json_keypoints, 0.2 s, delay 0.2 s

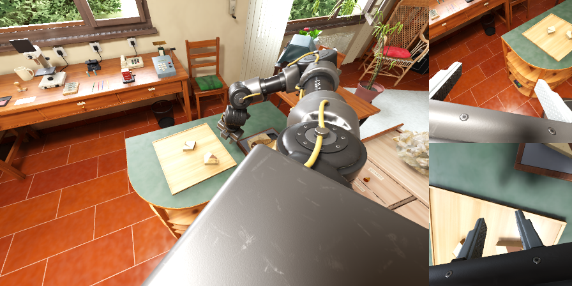R 389 -529 98, 26 -20 -94, -96 -1 -27, 44. L 555 237 483, 45 -67 -60, -89 -34 -30, 110. Base. Head -52 49. Camera 98 -62 693, 40 -52 -76, -79 -62 0
{"right": {"points": [357.5, -505.3, 210.9, 419.8, -528.4, 106.0, 358.4, -529.1, 89.0]}, "left": {"points": [500.5, 317.1, 554.6, 496.5, 215.4, 463.7, 612.6, 259.1, 502.6]}, "base": [0.0, 0.0, 0.000], "head": [-0.905, 0.855]}

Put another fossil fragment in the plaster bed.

{"right": {"points": [466.7, -449.9, 209.7, 514.4, -481.6, 99.5, 460.1, -451.3, 85.7]}, "left": {"points": [500.4, 317.7, 554.7, 496.3, 215.9, 463.9, 612.4, 259.6, 502.7]}, "head": [-0.903, 0.854]}
